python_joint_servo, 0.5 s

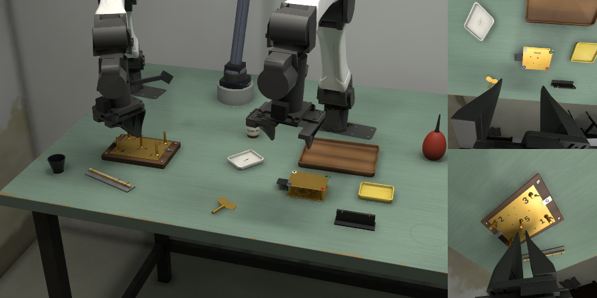R joints 30 33 76 72 90 47, 379 -83 62, 0 -1 -100, 30 95 -1, 13. L joints 0 24 73 82 88 -1, 398 297 133, 2 -3 -100, 2 100 -3, 75. Camera 1463 643 742, -79 -37 -49, -41 91 -1
right.servo_j([0.517, 0.575, 1.318, 1.253, 1.577, 0.826])
right.gripper.move(0.013)
left.servo_j([-0.006, 0.413, 1.271, 1.435, 1.536, -0.021])
left.gripper.move(0.075)

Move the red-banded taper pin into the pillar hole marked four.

right.servo_j([0.517, 0.576, 1.345, 1.224, 1.577, 0.826])
